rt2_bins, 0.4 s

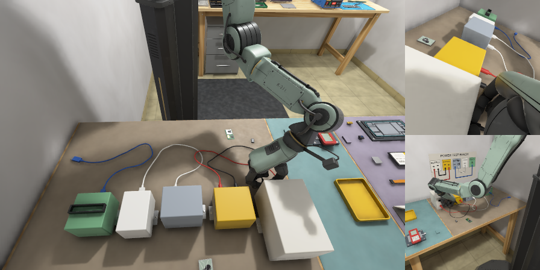R 486 -347 24, 23 -12 -97, -85 -50 -14, 0, tips 21 43 128, 26 66 131, 8 54 75, -13 51 68. Base. Camera 453 -672 564, -33 56 -76, 84 54 3

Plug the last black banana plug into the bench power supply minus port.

0 132 125 128 128 128 128 255 128 128 128 128 128 128 128 128 128 128 128 128 128 128 128
